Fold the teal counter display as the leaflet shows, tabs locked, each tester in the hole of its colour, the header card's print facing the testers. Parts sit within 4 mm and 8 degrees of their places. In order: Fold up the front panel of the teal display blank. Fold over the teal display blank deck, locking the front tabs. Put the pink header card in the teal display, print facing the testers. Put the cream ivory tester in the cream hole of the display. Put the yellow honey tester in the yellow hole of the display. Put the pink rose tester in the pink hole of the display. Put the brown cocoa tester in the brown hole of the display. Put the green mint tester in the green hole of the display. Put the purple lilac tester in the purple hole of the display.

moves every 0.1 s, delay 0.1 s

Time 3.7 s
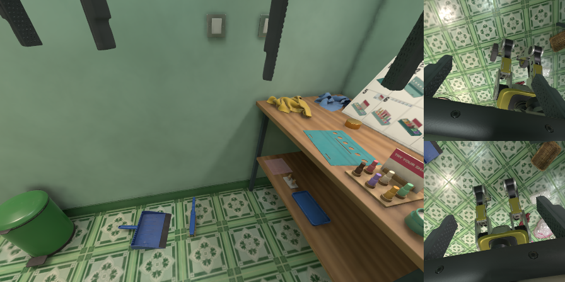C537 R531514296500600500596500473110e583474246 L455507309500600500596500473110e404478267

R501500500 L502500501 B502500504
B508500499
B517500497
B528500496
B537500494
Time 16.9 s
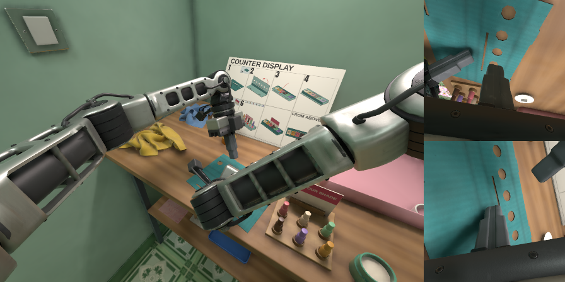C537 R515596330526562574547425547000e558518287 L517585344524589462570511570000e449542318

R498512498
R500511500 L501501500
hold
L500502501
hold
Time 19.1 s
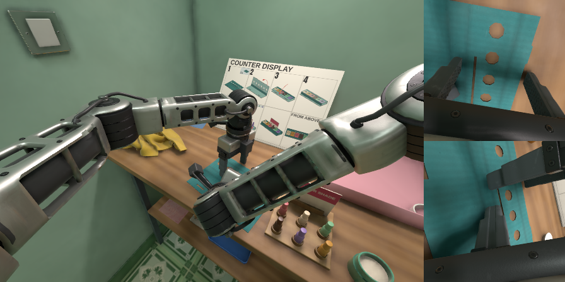C537 R515598331524560576545424546000e558519288 L517599346497600497574504567086e453541319

L496505498
L494503495
L494503496494499496500
L495502497488500492500
L496501497486500491500
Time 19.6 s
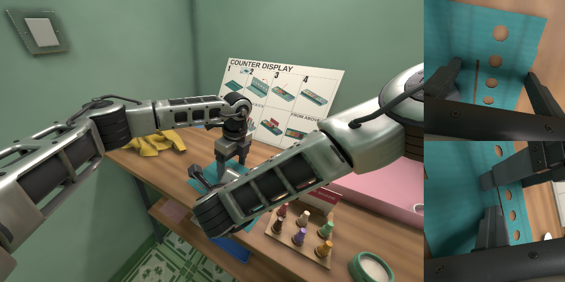C537 R515597331524559577545423545000e557519288 L516599345503600494573502568088e449542319

L496501498486500491500
L496501498486500491500
L496501498487500491500
L496502498492500495500
hold
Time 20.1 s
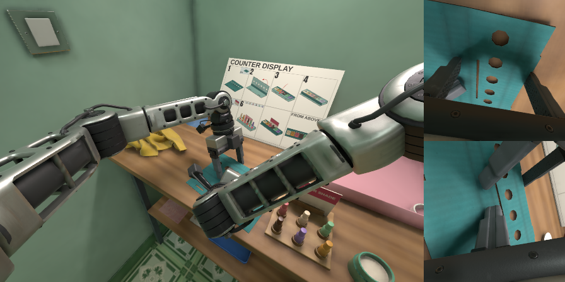C537 R515597331525559577545423545000e557519288 L516599345522594473573502568088e445547318

L497502499498501501500
hold
hold
R501518501 L496500496494497504500
R501519502 L495497494489494508500
L495494495488495509500
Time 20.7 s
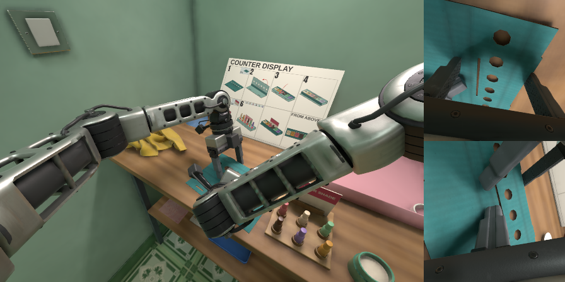C537 R515597331525559577545423545000e557519288 L515598344521593469570508571088e445547319

R502519502 L496491495489497507500
L496489496491498505500
L496488496493500502500
L495488495496500498500
R501519502 L494489495499500495500
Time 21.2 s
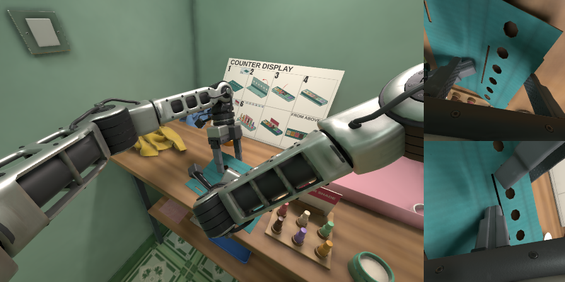C537 R515597331525559577545423545000e557519288 L514591343517589458565522573087e451544319

L495494496
hold
hold
hold
R500519501 L498498500501499498497
R500518500 L498493501504498495500
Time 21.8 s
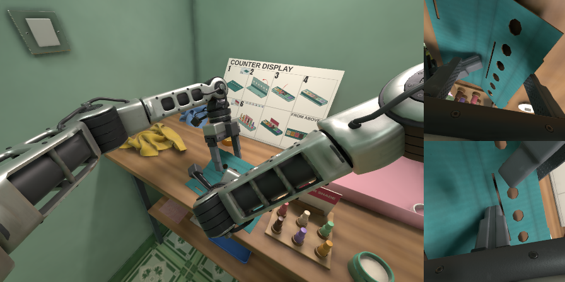C537 R515597331525559577545423545000e557519288 L513588342522589459565518574087e446544319

L499493502504498496478
L501495503502499498460
L501499503500500499476
L501502504499501500476
L503503506
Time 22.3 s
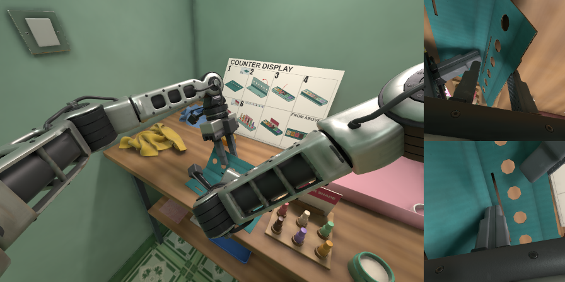C537 R515597331525559577545423545000e557519288 L513585342528590465564510576039e440543319

L505504507
L504502505
hold
L500501502
L500501502500500500480
